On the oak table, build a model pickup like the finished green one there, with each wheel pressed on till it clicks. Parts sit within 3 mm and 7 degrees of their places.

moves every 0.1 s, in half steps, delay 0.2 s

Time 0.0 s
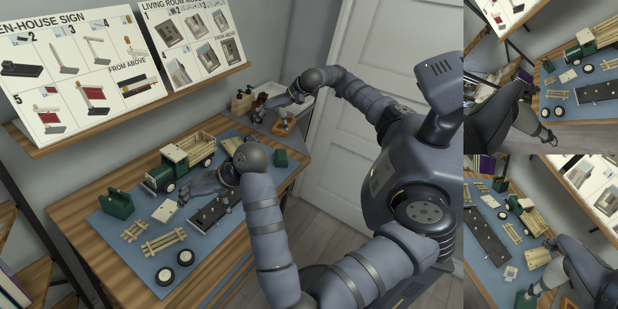C539 R547641465500600500405500532096t515488623i521606624m504606625r487607622l472604602e617613520 L493640369500600500595500468096t515512623i521394624m504394625r487393622l472396602e539640300

hold
R500496500 L500494500
R500482500e500484500 L500482500e500484500
R500466500e500466500 L500468500e502466499
R502454499e500454500 L502454499e500454500
R502448499e499452498 L502446499e497452502
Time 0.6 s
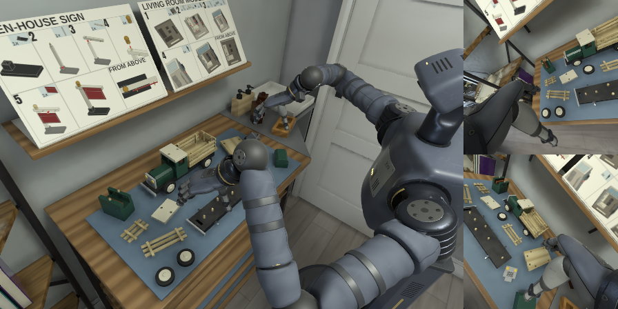C539 R546638465500600500405500532096t515488623i521606624m504606625r487607622l472604602e617612520 L493637369500600500595500468096t515512623i521394624m504394625r487393622l472396602e539638301

R500452500e499458498 L500452500e498458504
R500458500e500460500 L500460500e500460500
R500464500e500462500 L500464500e502462499
R500460500e500460500 L500460500e500460500
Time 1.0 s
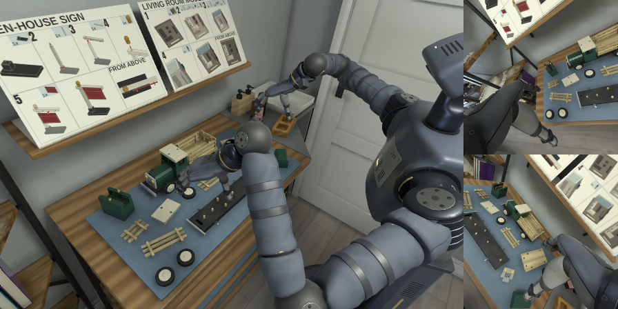C539 R547627465500600500405500532096t515488623i521606624m504606625r487607622l472604602e617602520 L493627369500600500595500468096t515512623i521394624m504394625r487393622l472396602e539628301

R502460499e500460500 L500460500e500460500
R502466499e503462501 L502466499e502464496
R500482500e503474501 L502482499e504474495
L500494500
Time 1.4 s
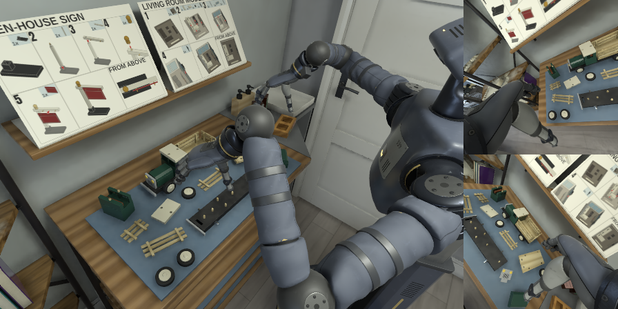C539 R547619465500600500405500532096t515488623i521606624m504606625r487607622l472604602e616593520 L493618369500600500595500468096t515512623i521394624m504394625r487393622l472396602e539620301

hold
hold
hold
hold
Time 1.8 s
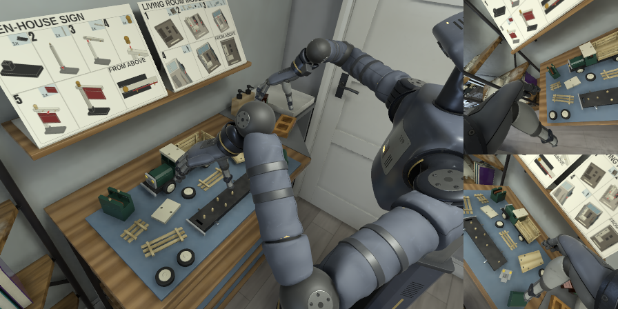C539 R547618465500600500405500532096t515488623i521606624m504606625r487607622l472604602e617590520 L493617369500600500595500468096t515512623i521394624m504394625r487393622l472396602e539616300

B500500502
B500500510
L500500500 B500500522
B500500533
L500500496 B500500543
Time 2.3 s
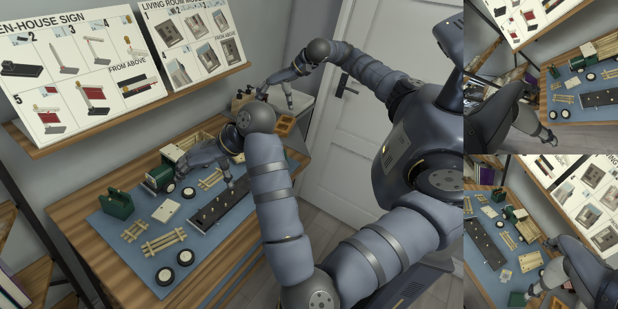C539 R546617464500600500405500532096t515488623i521606624m504606625r487607622l472604602e615590520 L494617368500600500595500469096t515512623i521394624m504394625r487393622l472396602e540616299

R500498496 L501500494 B500500552
B500500560
L501500497 B500500567
R499500498 B500500572
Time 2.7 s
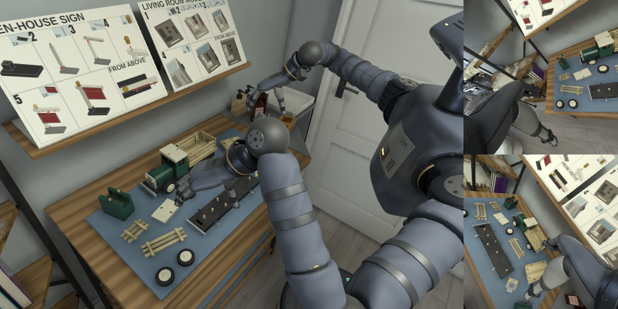C539 R537617451500600500402500520096t515488623i521606624m504606625r487607622l472604602e599590515 L497617349500600500598500481096t515512623i521394624m504394625r487393622l472396602e551616287

B500500576
B500500578
B500500579
B500500578
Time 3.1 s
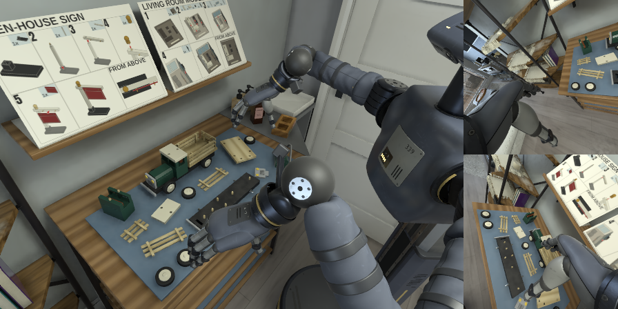C539 R525617426500600500400500498096t515488623i521606624m504606625r487607622l472604602e572590502 L508617318500600500600500502096t515512623i521394624m504394625r487393622l472396602e575616269

R503498501 L503498501 B500500576
B500500572
B500500566
B500500558
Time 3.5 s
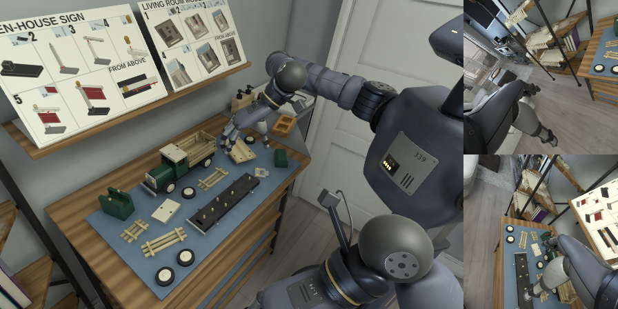C539 R518617397500600500403500475096t515488623i521606624m504606625r487607622l472604602e546590482 L528617287500600500597500525096t515512623i521394624m504394625r487393622l472396602e604616256

L499500503 B500500550
R499500503 B500500541
B500500531
R499500503 B500500520
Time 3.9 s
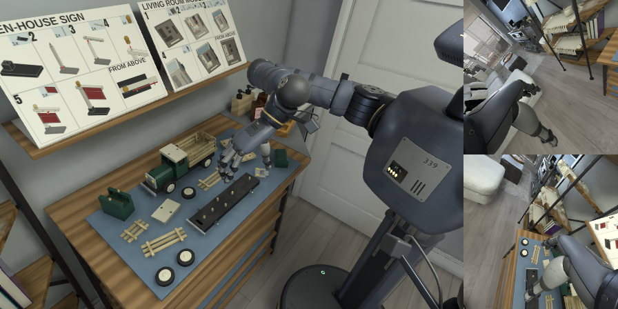C539 R518617374500600500409500458096t515488623i521606624m504606625r487607622l472604602e530590462 L547617267500600500590500543096t515512623i521394624m504394625r487393622l472396602e628616250

R500500504 L497498502 B500500509
R499500506 L496498505 B505500502
B516500499
B529500499
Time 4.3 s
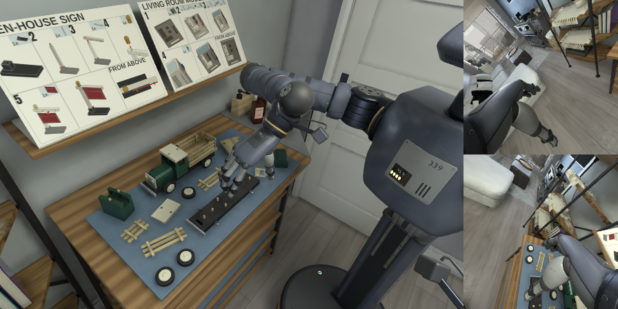C539 R520617365500600500413500452096t515488623i521606624m504606625r487607622l472604602e525590454 L555617261500600500587500549096t515512623i521394624m504394625r487393622l472396602e637616249

L490506492 B540500500
B550500500
B557500500
B562500500
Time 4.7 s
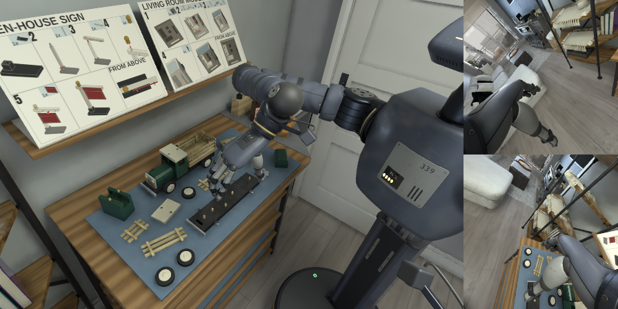C539 R510617361500600500412500452096t515488623i521606624m504606625r487607622l472604602e516590450 L546616257500600500587500548096t515512623i521394624m504394625r487393622l472396602e627616244

B564500500
B562500500
B558500500
B551500500
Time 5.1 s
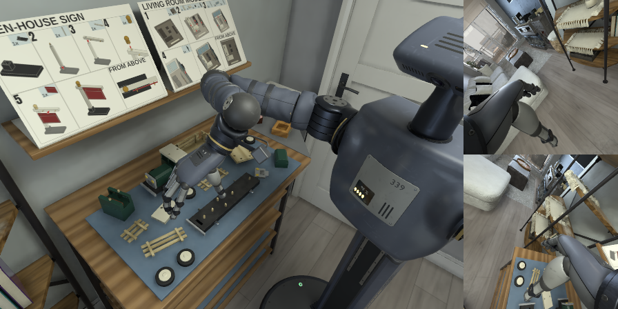C539 R487617348500600500412500452096t515488623i521606624m504606625r487607622l472604602e493590437 L522617243500600500587500549096t515512623i521394624m504394625r487393622l472396602e604616231

B542500500
B531500500
B519500500
hold
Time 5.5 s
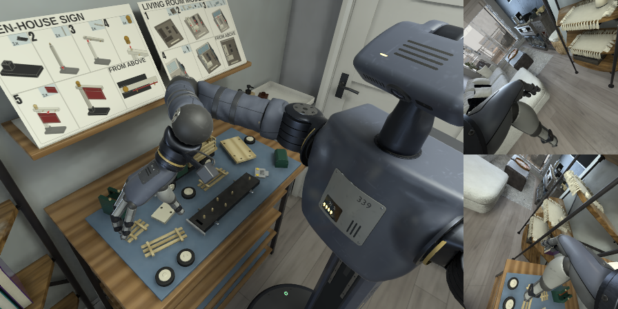C539 R466618336501600500412501452096t515488623i521606624m504606625r487607622l472604602e473590426 L501617232501600500587499549096t515512623i521394624m504394625r487393622l472396602e584616220

B500500495
B499500487
B500500477
L494502502 B500500469
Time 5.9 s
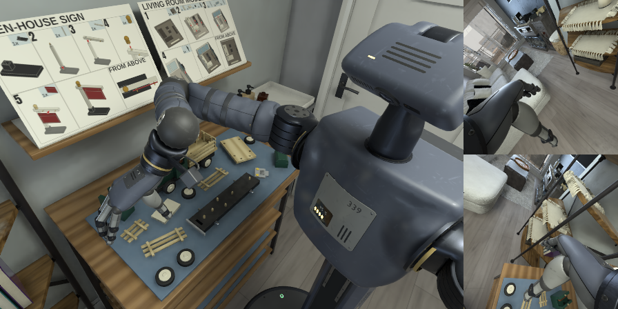C539 R462617335500600500412500452096t515488623i521606624m504606625r487607622l472604602e469590424 L497617230500600500588500548096t515512623i521394624m504394625r487393622l472396602e579616218

R494504502 B500500462
B500500455
B500500448
L502498503 B500500441
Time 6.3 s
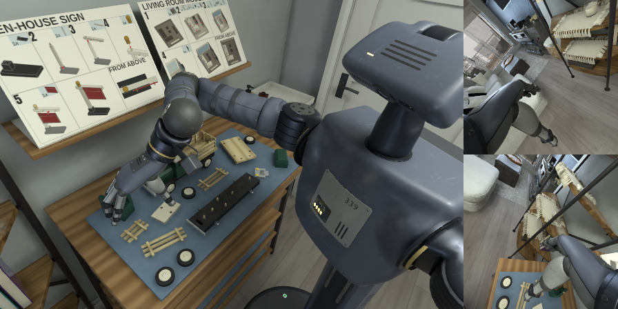C539 R461618348500600500408500461096t515488623i521606624m504606625r487607622l472604602e479590438 L485617240500600500592500539096t515512623i521394624m504394625r487393622l472396602e563617220

R501498502 B500500436
R499500503 B500500431
B500500427
R501500502 L501498502 B500500423
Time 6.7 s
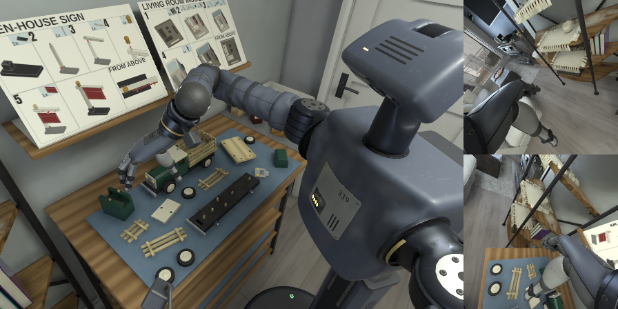C539 R462617368500600500403500476096t515488623i521606624m504606625r487607622l472604602e492590453 L469617258500600500597500524096t515512623i521394624m504394625r487393622l472396602e544617225

B500500420
B500500418
B500500417
B500500417
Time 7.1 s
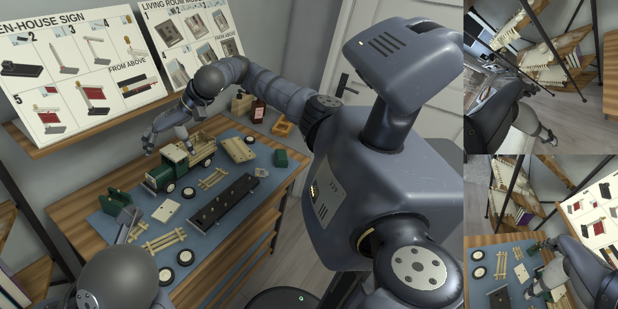C539 R469617397500600500400500499096t515488623i521606624m504606625r487607622l472604602e517590472 L450617288500600500600500501096t515512623i521394624m504394625r487393622l472396602e516616239

B500500418
B500500419
B500500421
B500500425
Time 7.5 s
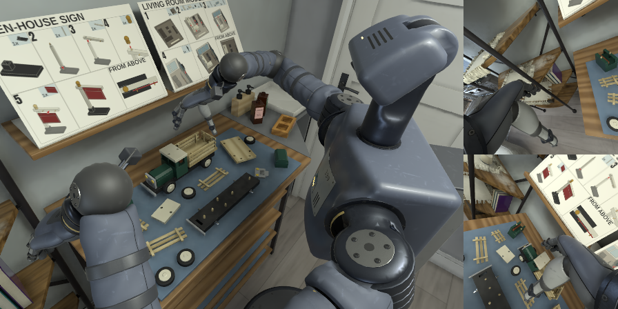C539 R483617425500600500403500524096t515488623i521606624m504606625r487607622l472604602e549590486 L438617325500600500597500476096t515512623i521394624m504394625r487393622l472396602e490616261

B500500429
B500500434
B500500439
B500500445
